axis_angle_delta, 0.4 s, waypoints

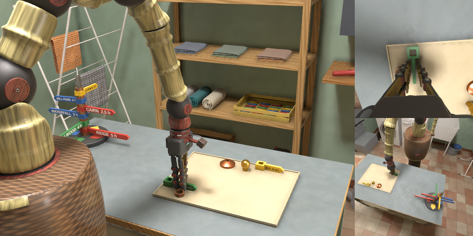R 438 -318 852, -1 0 -100, 95 -31 -1, 20. Base. Camera -784 -541 1619, 90 17 -39, 17 -99 -4

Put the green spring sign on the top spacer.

position: 0.0 0.0 0.0; gripper: 0.0
base: 0.0 0.0 0.0
